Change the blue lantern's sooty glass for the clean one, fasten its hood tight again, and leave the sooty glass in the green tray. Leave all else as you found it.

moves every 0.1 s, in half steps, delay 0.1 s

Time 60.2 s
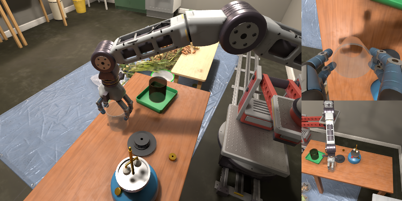C544 R466637372500600500595500469085t518447646i518549646m482550647r482452646e557549367

Rt500507500m500495500r500505500
Ri500499500m500495500r500505500
Rt500503500m500495500r500501500
Rt500498500i500498500m500499500r500502500
Rt500504500i500488500m500490500r500510500
Rt500510499i500481498m500482498r500519498
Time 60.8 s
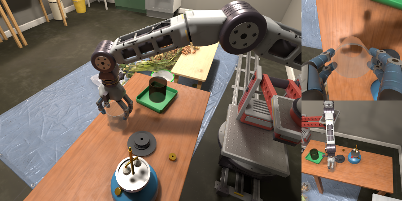C544 R466637372500600500595500469076t518454647i518546647m482545647r482455647e557549367

Rt500514499i500477497m500478497r500523497
Rr500523497
Ri500479498
Rm500481498r500523497
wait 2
R502476496500496500500
R503452492500492500500
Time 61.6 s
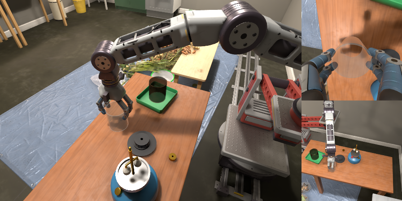C544 R466637372500600500595500469074t519455647i518544646m482544646r482456646e557549367

R507430477500490500500
R512420462500490500500
R516412448500490500500
R520414443500492500500
